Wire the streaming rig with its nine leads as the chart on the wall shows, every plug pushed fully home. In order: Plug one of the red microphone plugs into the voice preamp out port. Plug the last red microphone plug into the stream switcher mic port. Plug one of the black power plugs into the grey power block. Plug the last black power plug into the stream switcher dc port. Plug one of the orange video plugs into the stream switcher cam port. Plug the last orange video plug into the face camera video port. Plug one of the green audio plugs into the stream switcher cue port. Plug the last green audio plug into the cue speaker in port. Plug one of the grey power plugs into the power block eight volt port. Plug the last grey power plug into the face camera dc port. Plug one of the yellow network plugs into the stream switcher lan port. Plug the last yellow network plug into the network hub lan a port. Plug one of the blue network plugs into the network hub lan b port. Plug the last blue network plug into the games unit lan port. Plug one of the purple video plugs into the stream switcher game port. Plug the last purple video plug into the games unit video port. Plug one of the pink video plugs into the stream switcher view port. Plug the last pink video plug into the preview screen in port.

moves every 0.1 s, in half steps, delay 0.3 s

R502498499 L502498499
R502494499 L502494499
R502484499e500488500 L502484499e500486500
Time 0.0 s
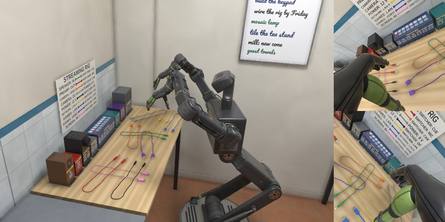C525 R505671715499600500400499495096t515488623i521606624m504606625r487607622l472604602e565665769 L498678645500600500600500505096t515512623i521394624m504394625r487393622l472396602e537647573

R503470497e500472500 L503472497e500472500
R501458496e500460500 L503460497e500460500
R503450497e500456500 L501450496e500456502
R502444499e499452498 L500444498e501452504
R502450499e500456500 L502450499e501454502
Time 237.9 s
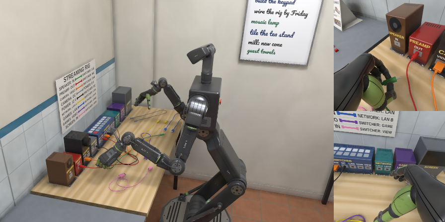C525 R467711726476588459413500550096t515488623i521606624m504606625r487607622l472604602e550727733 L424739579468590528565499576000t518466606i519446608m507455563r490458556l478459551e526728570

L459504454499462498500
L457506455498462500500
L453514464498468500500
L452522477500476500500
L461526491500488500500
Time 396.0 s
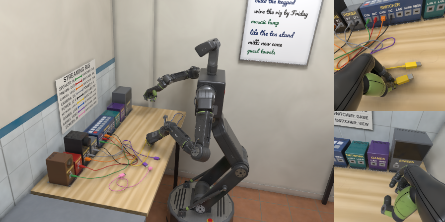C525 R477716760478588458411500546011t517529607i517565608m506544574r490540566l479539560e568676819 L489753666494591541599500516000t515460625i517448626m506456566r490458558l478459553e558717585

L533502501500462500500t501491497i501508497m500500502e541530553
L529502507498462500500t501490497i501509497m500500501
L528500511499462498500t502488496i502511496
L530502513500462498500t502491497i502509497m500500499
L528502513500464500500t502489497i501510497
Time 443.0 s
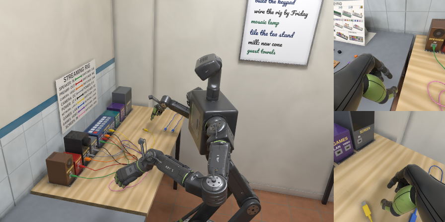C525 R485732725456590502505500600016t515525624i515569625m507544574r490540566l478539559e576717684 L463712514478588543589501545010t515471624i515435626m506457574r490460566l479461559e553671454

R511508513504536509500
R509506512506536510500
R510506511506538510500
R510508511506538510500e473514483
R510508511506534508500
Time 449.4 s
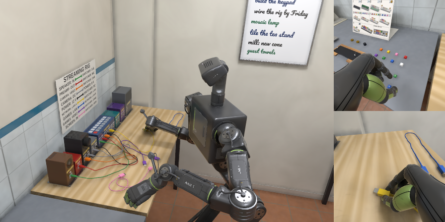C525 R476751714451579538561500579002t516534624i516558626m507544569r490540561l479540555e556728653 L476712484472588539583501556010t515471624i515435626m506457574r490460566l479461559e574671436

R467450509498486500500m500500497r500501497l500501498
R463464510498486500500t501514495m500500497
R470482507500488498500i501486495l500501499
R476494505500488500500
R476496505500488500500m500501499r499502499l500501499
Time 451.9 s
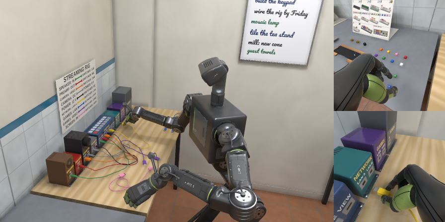C525 R437744721443581511520501598003t518534624i516558626m507545563r490543556l478542551e533717668 L476712484472588539583501556010t515471624i515435626m506457574r490460566l479461559e574671436

R504496499
hold
hold
hold
R496496501504498499500
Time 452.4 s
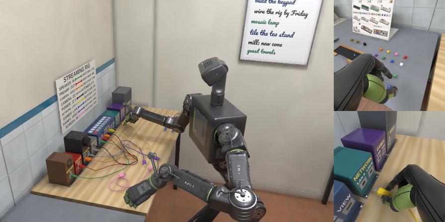C525 R437744721443581511520501598003t517534625i516558626m507545563r490543556l478542551e533717668 L476712484472588539583501556010t515471624i515435626m506457574r490460566l479461559e574671436

R491492504509496498500
R486488507511494496500e495488513
R484488509513492497500t499514495
R486490509511492498500 L502498499
R488492506508494500500
R491494504506496499500
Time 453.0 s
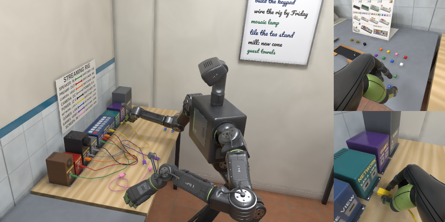C525 R435743723444582514517494598003t517534625i516558626m507545563r490543556l478542551e532716669 L476712484472588539583501556010t515471624i515435626m506457574r490460566l479461559e574671436

R489496504
R487496501500502500500
R487496501498504501500
R494496501498504501500
R498494500
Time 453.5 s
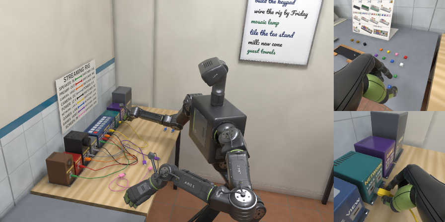C525 R431742724444581517513489598003t516534624i516558626m507545563r490543556l478542551e529714670 L476712484472588539583501556010t515471624i515435626m506457574r490460566l479461559e574671436

R500498500
R502502500498502500500
R498500500496508501500
R494496499493514503500
R496494499496510501500
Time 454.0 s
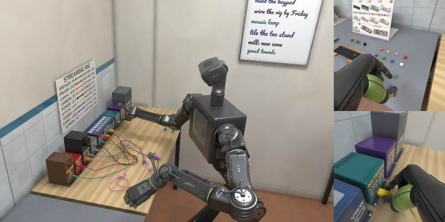C525 R430742725444581517515490598003t516534624i516559626m507545563r490543556l478542551e526714670 L476712484472588539583501556010t515471624i515435626m506457574r490460566l479461559e574671436

Rt502517494i503482493
Rt503519493i504479492
Rt503522492i504477491
Rt504527489i505472487
R495498497t504530487i504468484
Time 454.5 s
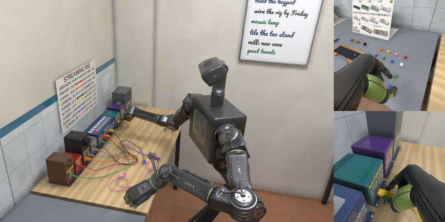C525 R429742725445582518522494597003t515534624i516558626m507545563r490543556l478542551e523713668 L476712484472588539583501556010t515471624i515435626m506457574r490460566l479461559e574671436

R489498495502496500500i504467483
R488496497500498500500
R488496499498502501500
R488498497498504501500
R484498496498504501500
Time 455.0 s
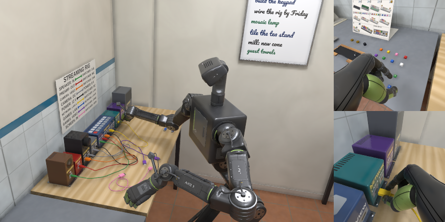C525 R428742724445582518521493597002t515535624i516559626m507545563r490543556l478542551e523713668 L476712484472588539583501556010t515471624i515435626m506457574r490460566l479461559e574671436

R482498498498504501500
R480498497
R478498497497502503500
R476498497497504503500t508529487
R479498495t507528487
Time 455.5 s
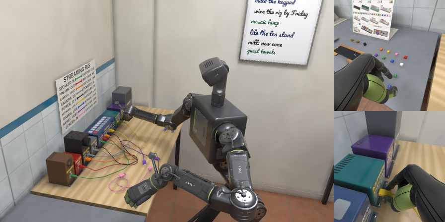C525 R427742725446582519526495596001t513536624i516559626m507545563r490543556l478542551e519712667 L477712484472588539583501556010t515471624i515435626m506457574r490460566l479461559e574671436

R481498494
hold
R487498495
R491498496501494502500
R492498498501492502500
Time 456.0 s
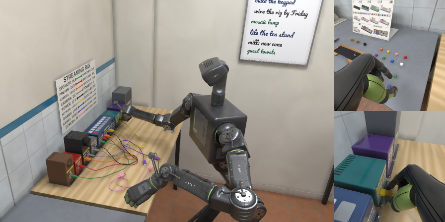C525 R425742725447582519529497596000t511537623i515560627m507545563r490543556l478542551e516712666 L477712484472588539583501556010t515471624i515435626m506457574r490460566l479461559e574671436

R494498499502492500500
R496498499502494500500
R496498499501496502500
hold
R494498499
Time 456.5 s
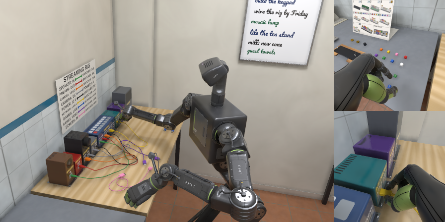C525 R426742725446582518526495596001t512537623i515560627m507545563r490543556l478542551e518712666 L477712484472588539583501556010t515471624i515435626m506457574r490460566l479461559e574671436

hold
Rt504521492i505473489
Rt501507498i501491497
Rt500499500i500501500
Rt501497500i500503500
Rt501495500i500504500
Rt502491500i499507498m500499505r500500503l500499504
Rt502494500m500499504r500499504l500499503
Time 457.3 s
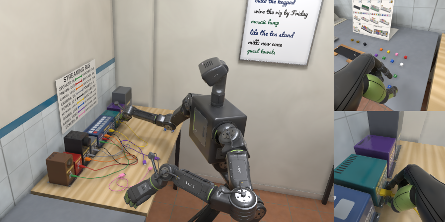C525 R425742725445582518525495597004t511535623i515562627m507545563r490543556l478542551e518712667 L476712484472588539583501556010t515471624i515435626m506457574r490460566l479461559e574671436

Rt502497501i500502499m500499507r500498507l501498506
R504494499r500499504l501499503
R507480497m499501504r500501503l500500503
R515464497500498500500t501500500i500498500m499500502r500500502l500500502
R533458499500490500500m500500502r500500502l501499502
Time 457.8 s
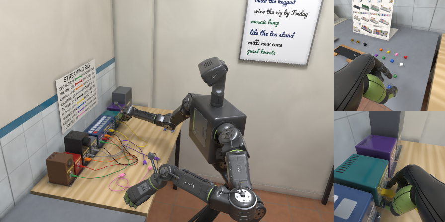C525 R425742725445582518525495597014t514527624i515569625m507544569r490541562l478540556e518712667 L476712484472588539583501556010t515471624i515435626m506457574r490460566l479461559e574671436

R553462500500480500500m500500502l501500501e572502533
R569474502498470501500m500500502r500499501l501500501
R577486504498464501500m500500502r500499501l500500501
R579494504498462501500
R577494504498462501500r500500501
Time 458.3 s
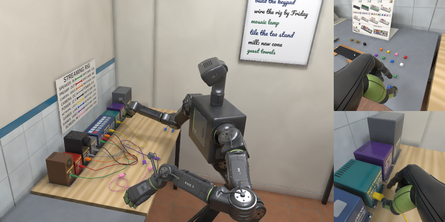C525 R433733724443582513515495599013t515528624i515567625m506544572r490541565l479539559e527713671 L476712484472588539583501556010t515471624i515435626m506457574r490460566l479461559e574671436

R580494502498462501500e603482516
R580494502500464502500e601472515
R577494504498464501500
R575496503498462501500
R578498502498462501500
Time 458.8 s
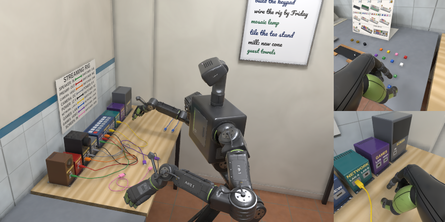C525 R454732724442581491480496598013t515528624i515567625m506544574r490540566l478539560e555711676 L476712484472588539583501556010t515471624i515435626m506457574r490460566l479461559e574671436

R578502502498462501500
R575506503496462501500e549480493
R573510503496462501500e530500484
R572512500498462501500
R572514498498460501500
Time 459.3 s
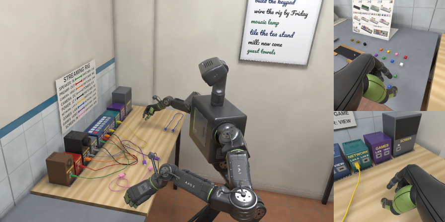C525 R474733725448581471448497586013t515528624i515567625m506544574r490540566l479539560e577700679 L476712484472588539583501556010t515471624i515435626m506457574r490460566l479461559e574671436

R572516498498460501500
R572514500498460501500
R572514500498462500500
R570514500498462500500
R566514499498464500500
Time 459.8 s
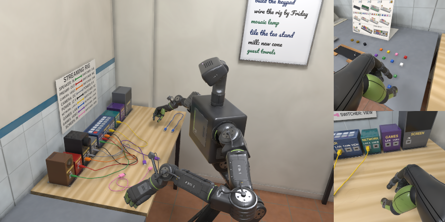C525 R495737725461579454422499563013t515528624i515567625m506544574r490540566l479539560e583700676 L476712484472588539583501556010t515471624i515435626m506457574r490460566l479461559e574671436

R560512499500468500500
R545510500500476500500
R531506499498484500500
R517502498
R504498499500496498500
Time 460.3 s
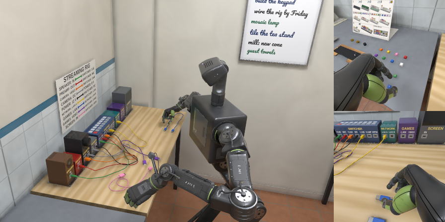C525 R513741725477579443407499536013t515528624i515567625m506544574r490540566l479539560e581698679 L477712484472588539583501556010t515471624i515435626m506457574r490460566l479461559e574671436

hold
hold
hold
hold
R499500498
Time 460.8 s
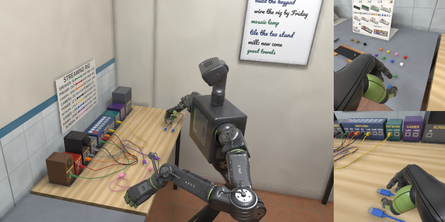C525 R516742725481579441405500530013t515528624i515567625m506544574r490540566l479539560e580696681 L477712484472588539583501556010t515471624i515435626m506457574r490460566l479461559e574671436

R497500497
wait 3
R488512497t500499500i500501500
R478528497
R474536498
R480536499
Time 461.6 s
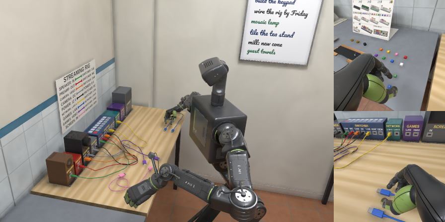C525 R516742725481579441405500530013t515528624i515567625m506544574r490540566l479539560e580697681 L477712484472588539583501556010t515471624i515435626m506457574r490460566l479461559e574671436

R488534497
R497528497
R500514498502502500500
R500504498
hold
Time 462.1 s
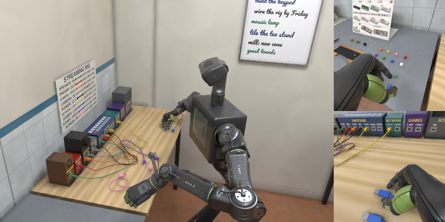C525 R511751724481579441405500530014t515527624i515567625m506544574r490540566l479539560e573700681 L476712484472588539583501556010t515471624i515435626m506457574r490460566l479461559e574671436

hold
Rt499504500i500496500
hold
Rt499505500
Rt499504500i500495500
Rt499504500
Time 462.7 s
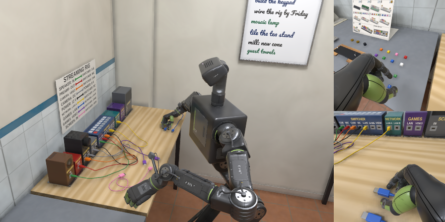C525 R511753724481579442405499531014t516527624i516567625m506544574r490540566l479539560e573701681 L477712484472588539583501556010t515471624i515435626m506457574r490460566l479461559e574671436

Rt499505500i500495500
Rt499505500i500494500
Rt499505500i500493500
Rt499502499i500497499
Rt500512496i502487495m500500499r500500499l500500499
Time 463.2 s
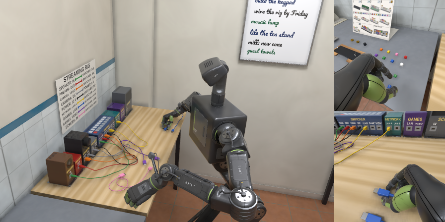C525 R511753724480579442405499531006t516532625i516562626m506544574r490540566l479539560e573701681 L477712484472588539583501556010t515471624i515435626m506457574r490460566l479461559e574671436

Rt502522491i504477490m500500497r500500497l501500497
Rt502529487i505472486
Rm500500497r500500497l501501497
Rt501527488m500500497r500500497l501500497
Rm500500497l501500498
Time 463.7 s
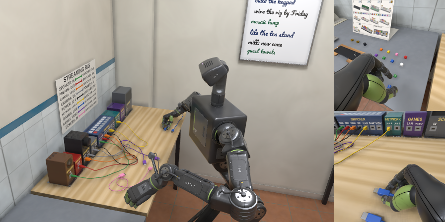C525 R511753724480579442405499531002t517535624i517559626m506544573r490540565l479539559e573701681 L477712484472588539583501556010t515471624i515435626m506457574r490460566l479461559e574671436

Rt502527488m500500497r500500497l500500498
hold
R500500500m500500497r500501497l500500498
R500486500
R500468500m500500497r500501498l500501498
R499452498t501520493i503479492m500500497r500501498
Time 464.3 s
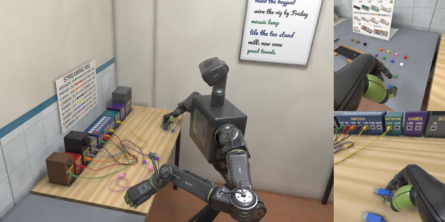C525 R511753724481579442405499531001t516536624i516559625m506544567r490540560l479540554e573701681 L477712484472588539583501556010t515471624i515435626m506457574r490460566l479461559e574671436

R497446497500502500500t501512496i502487496m500501498
R484446500500510500500r500501499l500501499e525484500
R471448501500520500500m500501499r499501499
R456462502500530500500
R448478502500536498500
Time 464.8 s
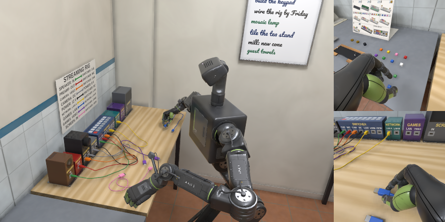C525 R511745724480579442405500532002t516535624i516560626m507544563r490542557l478541552e577699681 L476712484472588539583501556010t515471624i515435626m506457574r490460566l479461559e574671436

R442488501500538498500
R444492503500540498500
R444490503502540499500t502515495i502483494r500501500
R444490501502538499500t502518494i503480492e498510491
R442492501502538500500t502512496i502486495e488520491
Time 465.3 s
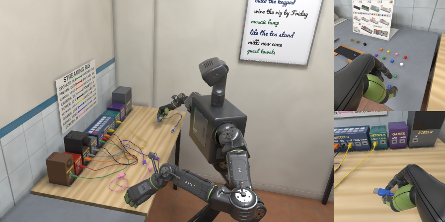C525 R499736726466579449417500556003t516535624i516560626m507545562r490542556l478541551e582698679 L477712484472588539583501556010t515471624i515435626m506457574r490460566l479461559e574671436

R442494503500540500500t502515495i503483494e482518496
R442496501500540498500t501514495i501485494e479514501
R442496501502540499500t501513496i501486495e469518501
R442500503502540499500
R440502502500540498500t502514495i503485495
